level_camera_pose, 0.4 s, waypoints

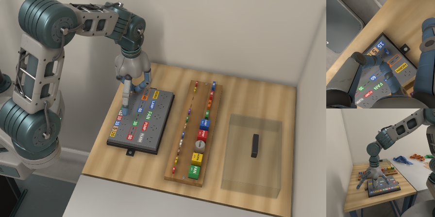R -85 965 939, 2 100 6, 97 0 -24, 0, tips 0 -10 157, 107 0 151, 0 10 157, -107 0 151. Base. Camera 1833, 1 75 66, 100 -1 0
R479741485502600506597500476000t500500500i500500500m500500500r500500500 B500500500

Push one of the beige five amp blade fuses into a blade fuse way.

R479743485502600506597500476000t500503498m500495497
